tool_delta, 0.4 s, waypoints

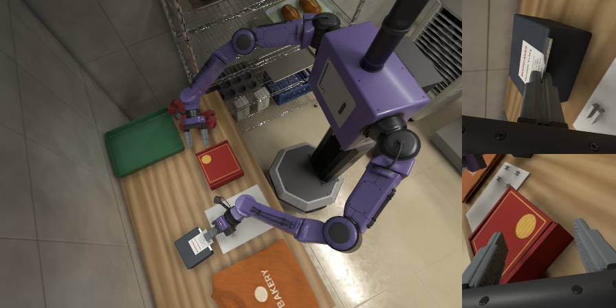R -225 983 464, 11 47 -87, -90 42 12, 81. L -163 996 63, -73 49 -47, 41 87 27, 0. Base. Camera 1083, -7 92 38, 100 7 0

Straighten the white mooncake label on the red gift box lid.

R538454504515479452420 L500474471499500500499 B500500500
